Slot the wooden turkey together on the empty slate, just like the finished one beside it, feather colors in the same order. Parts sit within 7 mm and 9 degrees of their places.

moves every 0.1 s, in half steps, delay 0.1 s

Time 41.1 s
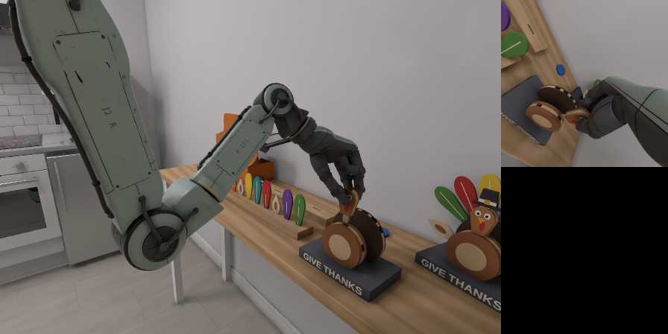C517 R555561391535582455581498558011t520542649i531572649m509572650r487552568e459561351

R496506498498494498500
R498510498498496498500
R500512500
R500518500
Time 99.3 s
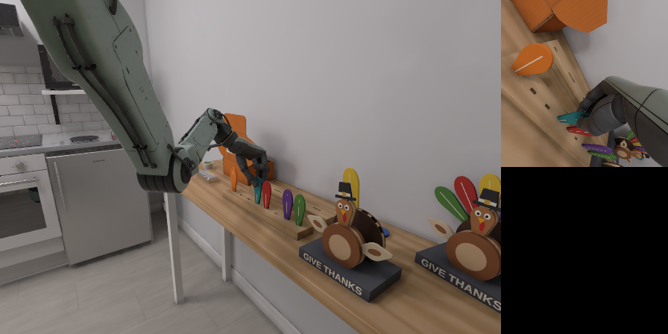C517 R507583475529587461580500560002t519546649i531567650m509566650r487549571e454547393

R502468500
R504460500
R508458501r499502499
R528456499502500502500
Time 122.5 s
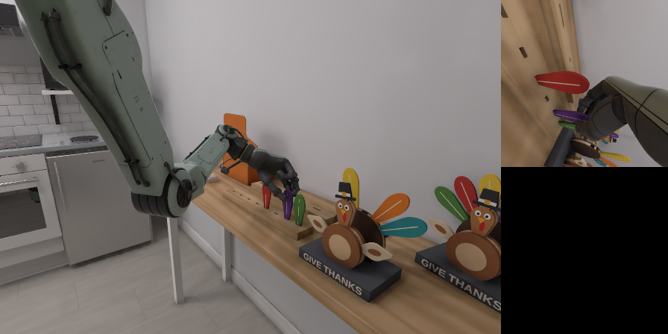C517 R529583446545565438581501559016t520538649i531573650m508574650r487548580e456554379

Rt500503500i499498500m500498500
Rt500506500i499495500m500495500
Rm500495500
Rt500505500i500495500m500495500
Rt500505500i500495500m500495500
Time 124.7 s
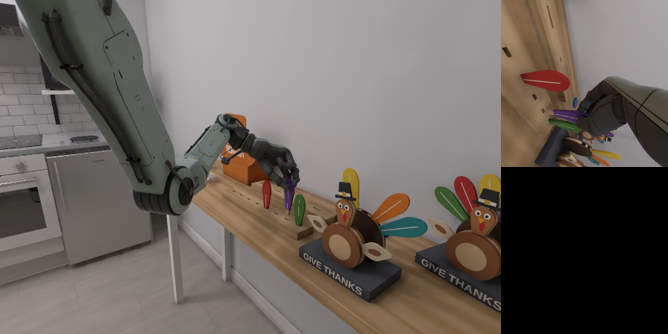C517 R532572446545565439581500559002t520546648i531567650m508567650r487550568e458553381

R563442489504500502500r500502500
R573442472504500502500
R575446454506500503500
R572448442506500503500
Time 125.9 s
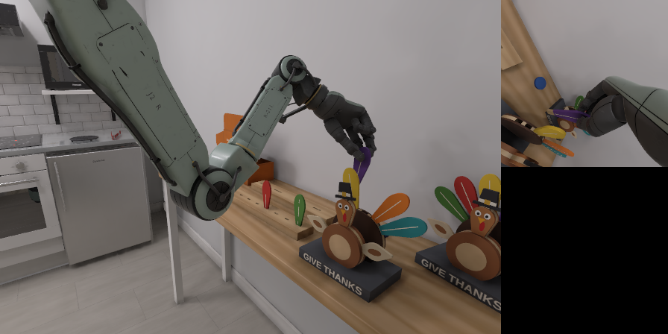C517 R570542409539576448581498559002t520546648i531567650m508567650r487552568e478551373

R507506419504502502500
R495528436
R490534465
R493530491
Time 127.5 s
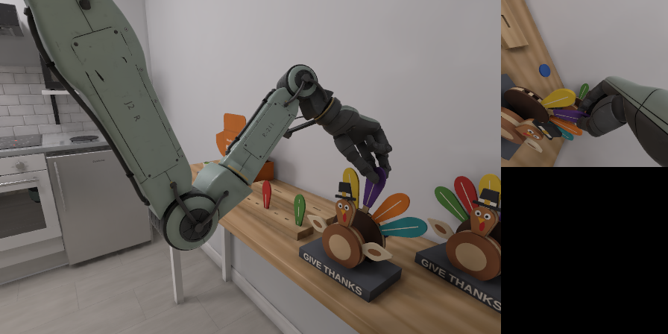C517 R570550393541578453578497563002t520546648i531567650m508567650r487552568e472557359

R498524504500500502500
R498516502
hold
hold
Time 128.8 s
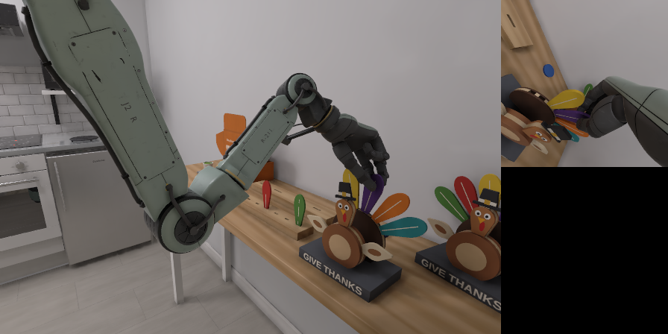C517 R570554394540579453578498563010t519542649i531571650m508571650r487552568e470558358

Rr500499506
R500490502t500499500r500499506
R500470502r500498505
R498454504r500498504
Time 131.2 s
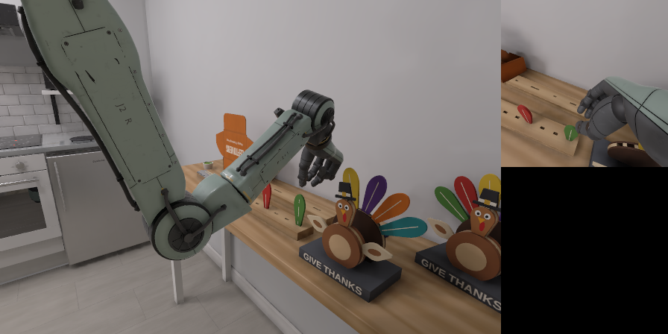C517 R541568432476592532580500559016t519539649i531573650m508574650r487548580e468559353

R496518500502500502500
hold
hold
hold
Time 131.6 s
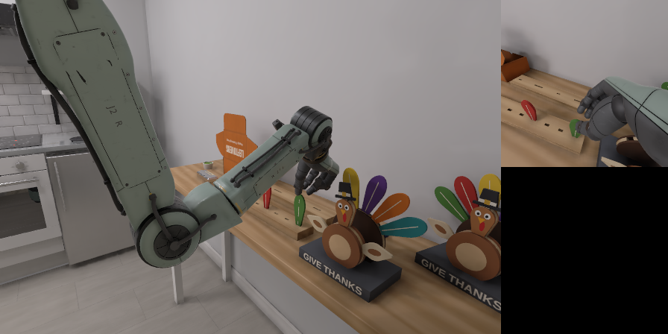C517 R539573432474590535580500560016t519539649i531573650m508574650r487548580e465560351

R498510502
R498522504498500498500
R497534506
R495538507
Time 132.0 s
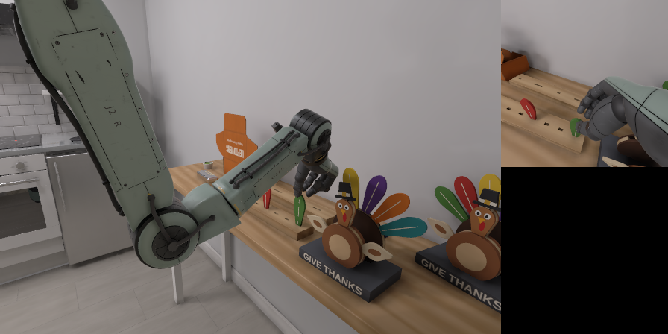C517 R539575432475591534580500560016t519539649i531573650m508574650r487548580e464560351

R494536505
R496526504
R498514502
hold
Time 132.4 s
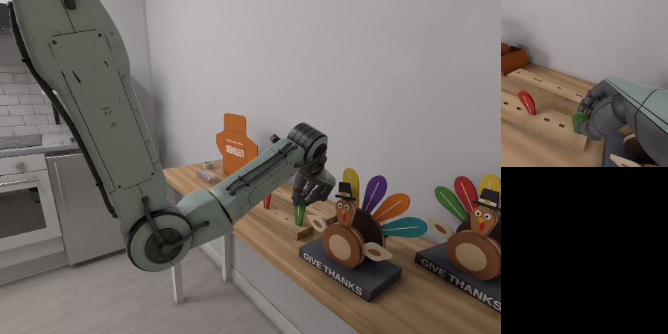C517 R538583433475591534580500560016t519539649i531573650m508574650r487548580e462561350

hold
Rt500501500i500499500m500498500
Rt500505500i500496500m500495500
hold
Rt500505500i500496500m500495500
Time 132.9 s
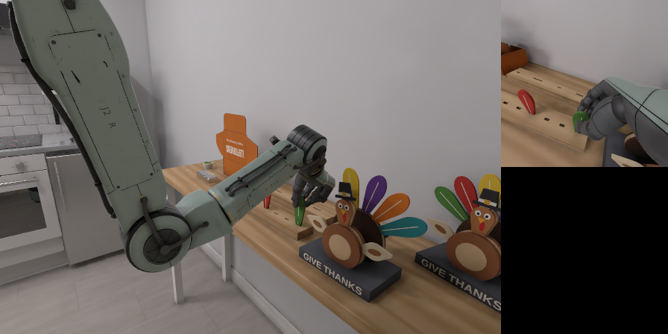C517 R538583433475591534580500560013t519540649i531572650m508572650r487548580e462561350

Rt500504500i500495500m500495500
Rt500504500m500495500
Rt500499500i500495500m500497500
Rt500503499i499499500m500499499r500500499
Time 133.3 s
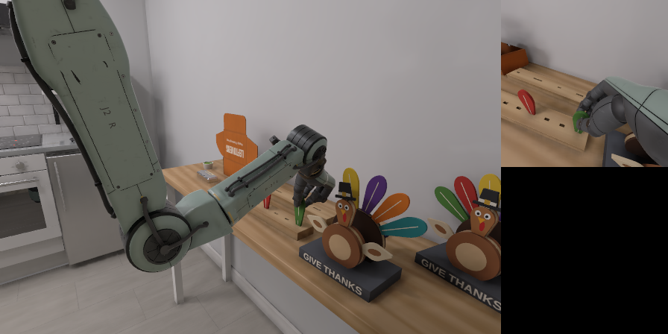C517 R538583433475591534580500560003t519544649i531567650m508566651r487548580e462561350

Rt501508497i499498499m500498498r500500497
Rt501513496i499498498m500496497r500500496
Ri499497498
Rt501510497i499495498m500495498r500500496
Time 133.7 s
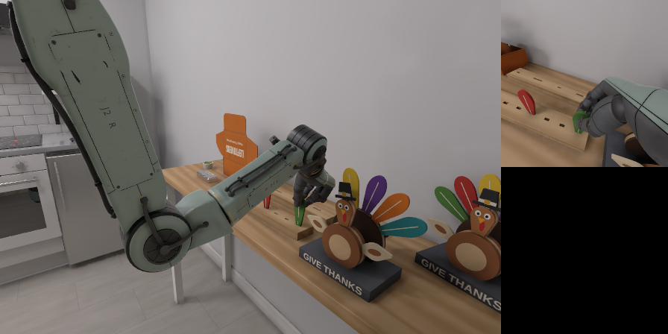C517 R538583433475591534580500560002t520546648i531567650m508566650r487548577e462561350

hold
Rr500500497
Rr500501497
R500496500
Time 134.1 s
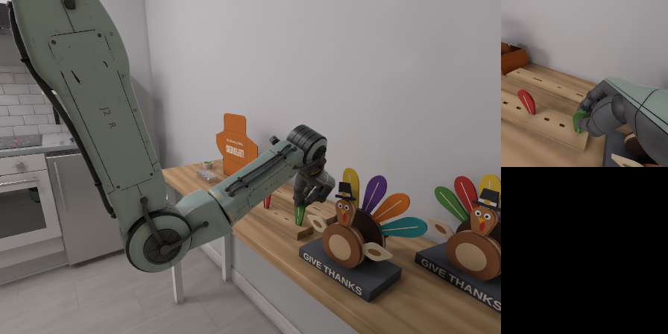C517 R538583433475591534580500560002t520546648i531567650m509566650r487549573e462561350

R500484502r500501497
R500470502
R500460500r500501497
R500456500496500498500
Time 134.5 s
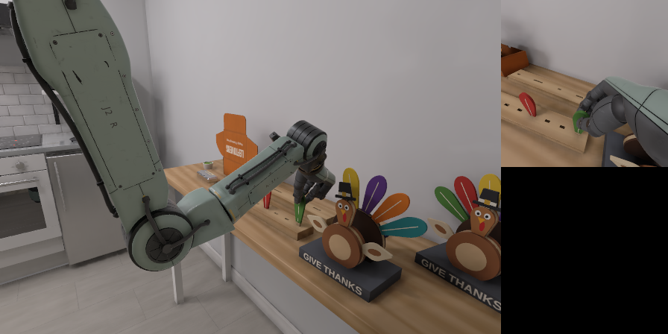C517 R538579434475591534580500560002t520546648i531567650m509566650r487550570e463560351

R498460504487500491500
R499468506480500486500r500501499
R499474506476500480500
R499478506472500479500
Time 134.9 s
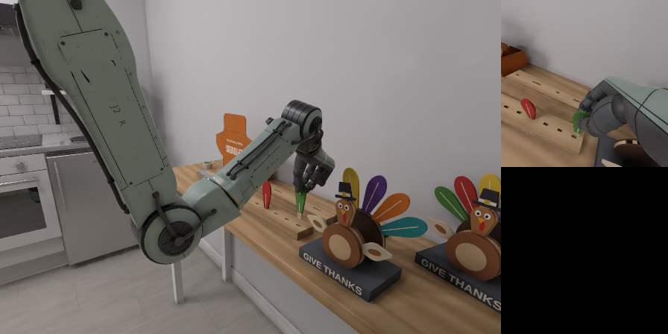C517 R538571434483596524581500559002t520546648i531567650m509566650r487551568e466559355

R498482504470500479500
R500482504470500479500
R502484504470498479500
R502486504469498477500
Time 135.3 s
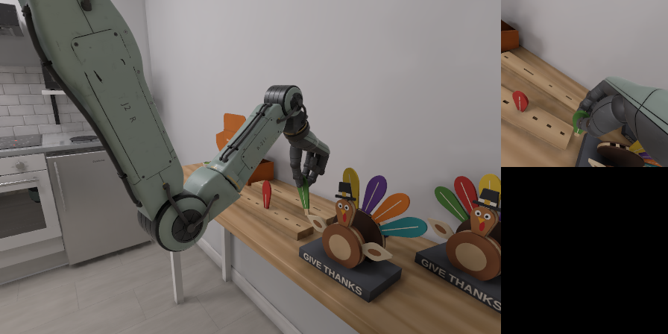C517 R539567434497600505581500559002t520546648i531567650m509566650r487551567e467558360

R502488502471500477500
R504488500471500477500
R506490497470498479500
R508492495470500479500
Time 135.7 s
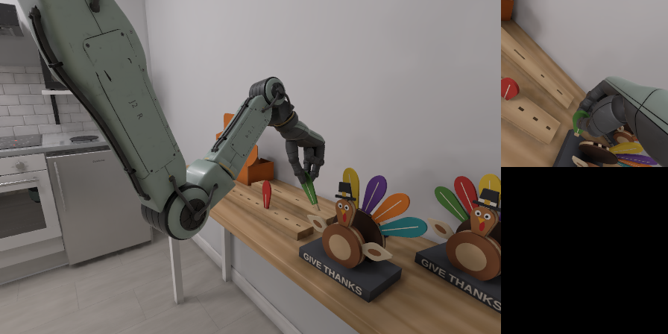C517 R540564433515597482580499560002t520546648i531567650m509566650r487551567e466557366

R511496491474500479500
R513500489478498482500
R514508482485500490500
R516512478491500495500
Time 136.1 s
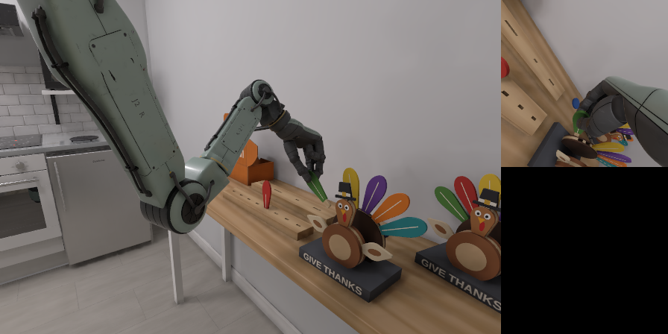C517 R543563431529589464580499560002t520546648i531567650m509566650r487551567e465556369

R511510487
R504504496
hold
hold
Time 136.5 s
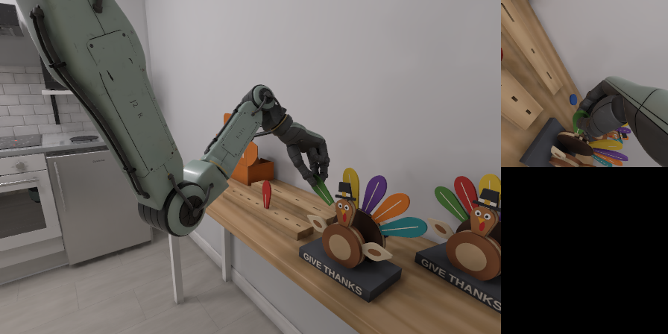C517 R546565428531586460580499560002t520546648i531567650m509566650r487551567e464557368

R504504496498500498500
R507506489
R509508487498498500500
R508510485
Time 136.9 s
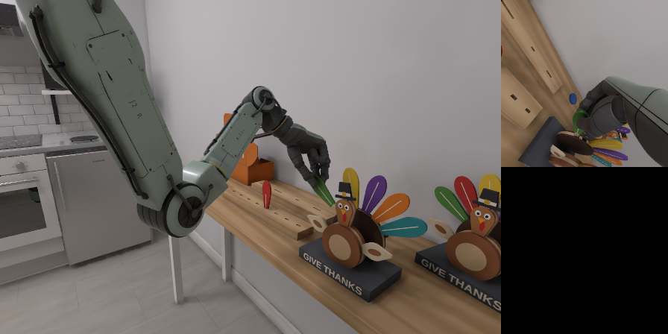C517 R546565426532586459580499560002t520546648i531567650m509566650r487551567e464557367

R510514483500498500500
R510514483502498498500
R507510487
hold
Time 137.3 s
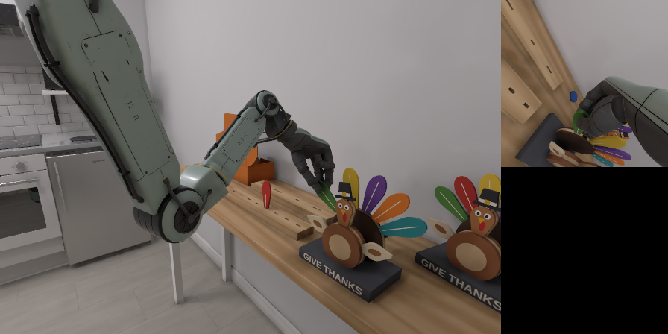C517 R548568423532586460579499562002t520546648i531567650m509566650r487551567e463558364

hold
hold
Rt500505499i500498500m499497499
Rt501500500i500499500m500499500
Rt500499500i500501500m500501500
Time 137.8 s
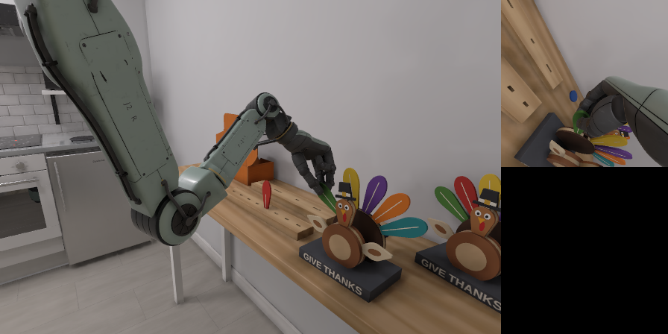C517 R549569422533586460579499562002t520545649i531567650m508566650r487551567e463558363

hold
Rt500500499i500502500m500502500
Rt500499500
Rt500495500i500505500m500505500r500500501
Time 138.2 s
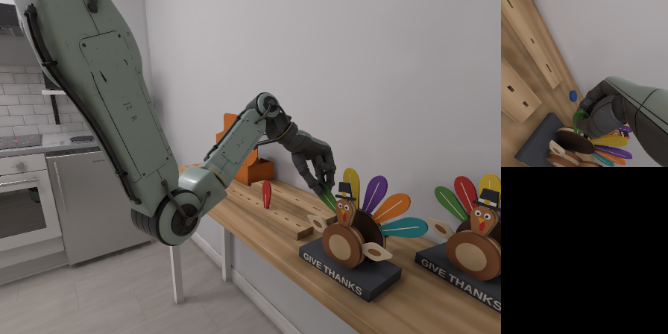C517 R549569422533586460579499562006t520544648i531569650m509568650r487551567e463558363

Rm500506499r500498506
hold
Rm500502500r500499506
R497494506r500499506
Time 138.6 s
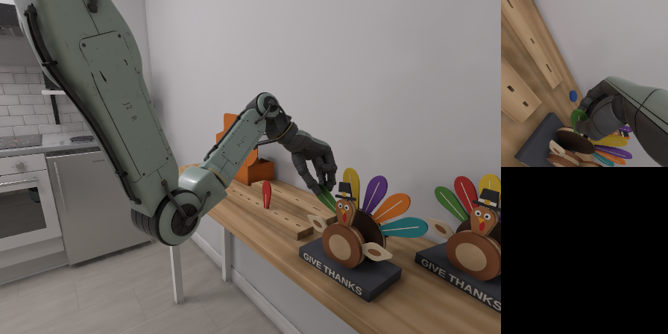C517 R549569422533586460579499562015t520539648i531573650m509574649r487549573e463558363

R490484515r500499506
R482472524
R477466531
R470466539r500500501
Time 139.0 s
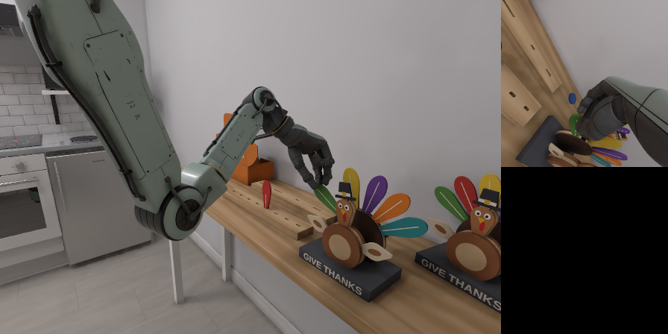C517 R545563427533586460578499562016t520539648i531573650m509574650r487548579e464557367

R461470550
R452482563
R445494572500502502500
R440504577
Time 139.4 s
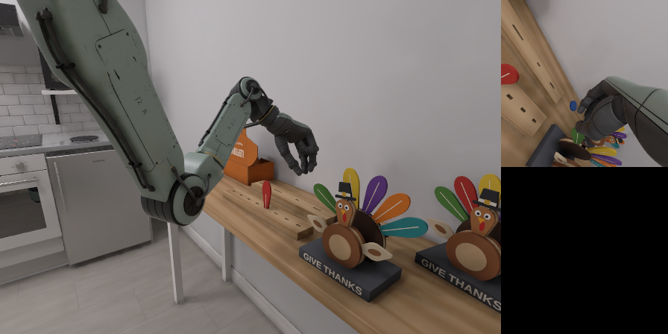C517 R535559440532586460579499561016t520539648i531573650m509574650r487548580e463554377

R438510577
R440514577500500502500
R442518575502502502500
R445530568
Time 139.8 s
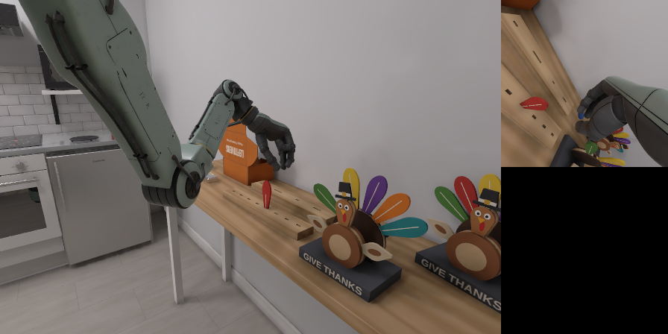C517 R523561455531586459579500561016t520539648i531573650m509574650r487548580e460551384

R452542559
R466548542
R482544522502500502500
R493532507
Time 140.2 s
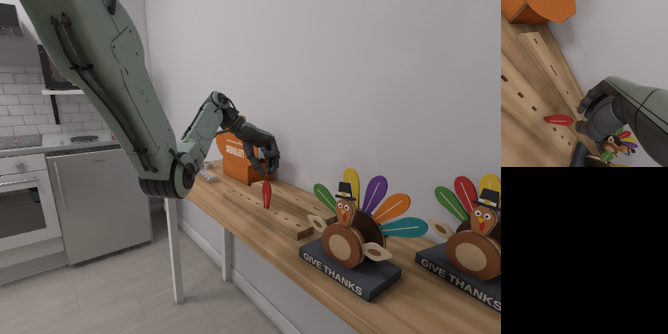C517 R514571467531586459580500560016t520539648i531573650m509574650r487548580e456549390

hold
R500502500
hold
hold
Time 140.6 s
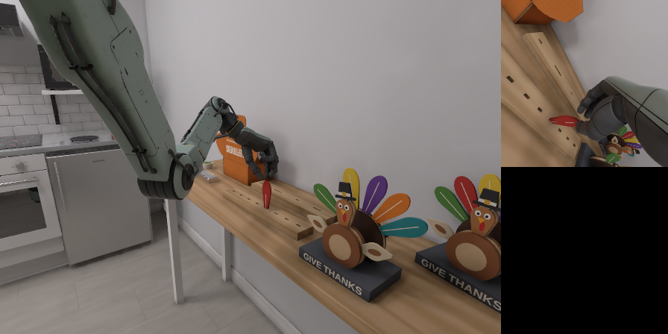C517 R513573467530586460580500560016t520539648i531573650m509574650r487548580e456549389

R502510498
R503520494
R505530491
R507534491
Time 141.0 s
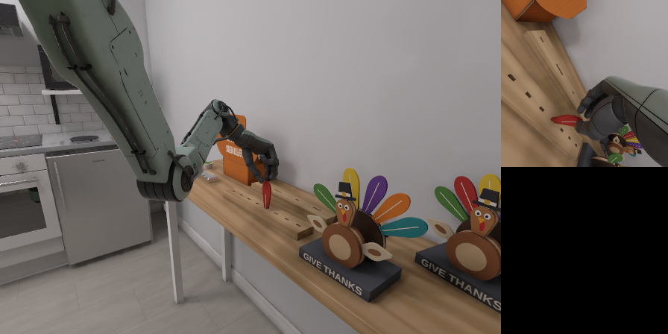C517 R514577466530587460580500560016t520539648i531573650m509574650r487548580e456550387

R505532491
R504526496
R502514498
hold
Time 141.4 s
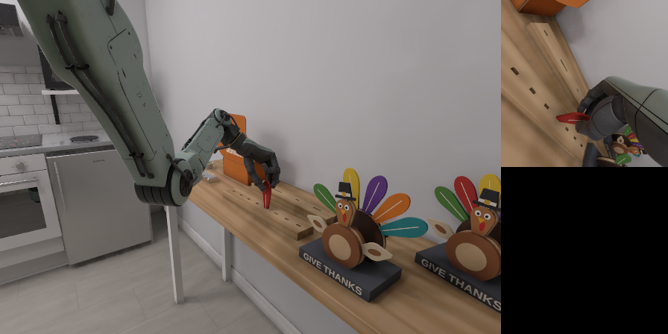C517 R515583465530587460580500560016t520539648i531573650m509574650r487548580e456551385

hold
Rt500501500i500498500m500498500
Rt500504500i500495500m500495500
Ri500495500m500495500
Rt499504500i500494500m500494500
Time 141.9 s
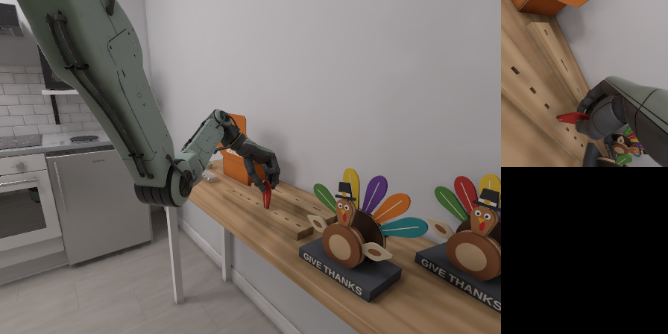C517 R515583465530587460580500560010t520541648i531570650m509571650r487548580e456551385

Rt499504500i500494500m500494500
Ri500494500m500494500
Rt500501499i499498499m499499499
Rt501505498i499498498m499499498r500500499
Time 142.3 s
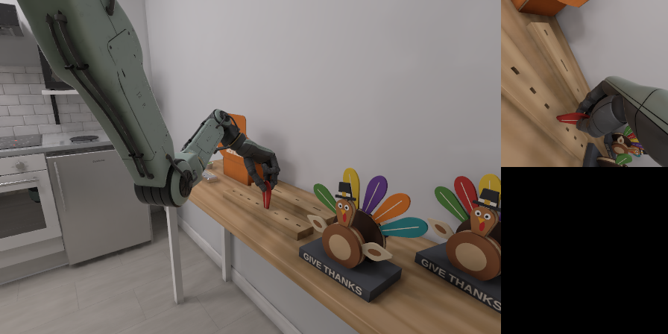C517 R515583465530587460580499560003t519542649i531565651m509565651r487548580e456551385

Rt502510497i499497498m499498498r500500496
Rt502511497m500496498
Rt501509497r500500496
Ri499495498m500495498r500500497
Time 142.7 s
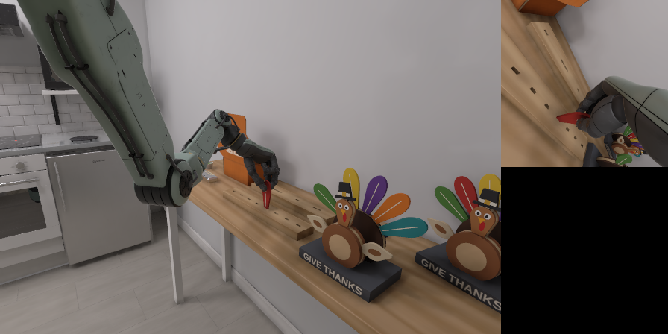C517 R515583465530587460580500560002t520545648i531566650m508566650r487548576e456551385

Rr500500497
Rr500500497
Rr500501497
R500496500
